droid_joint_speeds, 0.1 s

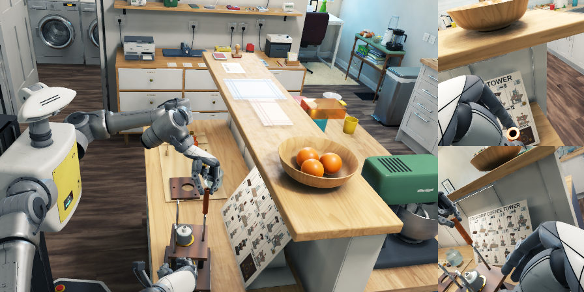R joints 20 69 3 88 -53 77 -169, 524 -361 1090, -29 82 -50, 94 33 0, 19, tips 16 33 134, 25 69 135, 6 68 135, -11 69 131. L joints 96 32 -59 113 62 -95 117, 599 -114 1160, 9 -40 -91, -98 -21 0, 4, tips 16 -36 134, 18 -64 135, 7 -48 68, -12 -46 60. Torso joints 641. Base. Camera 591 -1080 1888, 3 86 -50, 100 1 8

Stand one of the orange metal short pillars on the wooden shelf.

[0.00, 0.00, 0.00, 0.00, 0.00, 0.00, 0.00, 0.81, 0.000, 0.000, 0.000, 0.000, 0.000, 0.000, 0.000, 0.000, 0.000, 0.000, 0.000, 0.000, -0.03, 0.00, -0.01, 0.02, -0.03, 0.01, 0.01, 1.00, 0.000, 0.000, 0.000, 0.000, 0.000, 0.000, 0.000, 0.000, 0.000, 0.000, 0.000, 0.000, 0.001, 0.000, 0.000, 0.00]
